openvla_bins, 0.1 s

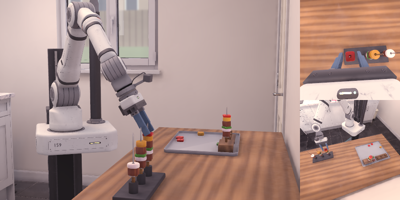R -7 96 1380, 49 87 0, -23 13 -96, 46. Base. Camera 432, 0 -99 -12

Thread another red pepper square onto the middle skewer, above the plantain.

124 126 129 128 128 128 106 128 128 128
